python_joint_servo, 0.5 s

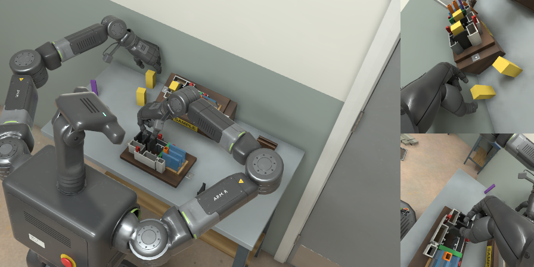R joints 113 31 -92 107 115 -55 -15, 406 24 123, -7 1 -100, 2 100 1, 4, tips 15 33 125, 16 61 125, 7 44 74, -10 40 66, -22 39 59. L joints 102 38 -86 63 113 -61 -68, 676 202 93, 34 5 -94, -15 99 0, 32, tips 15 -14 124, 15 -79 125, 7 -43 74, -10 -41 66, -21 -39 60. Torso joints 186. Base. Camera -345 -509 1277, 57 27 -78, 50 -86 7
right.servo_j([1.972, 0.535, -1.609, 1.872, 2.015, -0.967, -0.260])
right.gripper.move(0.004)
right.move_thumb(0.015, 0.033, 0.125)
right.move_index(0.016, 0.061, 0.125)
right.move_middle(0.007, 0.044, 0.074)
right.move_ring(-0.010, 0.040, 0.066)
right.move_little(-0.022, 0.039, 0.059)
left.servo_j([1.782, 0.661, -1.510, 1.105, 1.973, -1.067, -1.184])
left.gripper.move(0.032)
left.move_thumb(0.015, -0.014, 0.124)
left.move_index(0.015, -0.079, 0.125)
left.move_middle(0.007, -0.043, 0.074)
left.move_ring(-0.010, -0.041, 0.066)
left.move_little(-0.021, -0.039, 0.060)
torso.move(0.186)
base.move(0.000, 0.000, 0.000)

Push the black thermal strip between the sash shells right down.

right.servo_j([2.010, 0.530, -1.642, 1.912, 1.965, -0.926, -0.238])
right.move_index(0.015, 0.060, 0.125)
right.move_little(-0.021, 0.039, 0.059)
left.servo_j([1.786, 0.662, -1.509, 1.107, 1.972, -1.069, -1.181])
left.move_thumb(0.014, -0.015, 0.124)
left.move_middle(0.007, -0.044, 0.073)
torso.move(0.184)
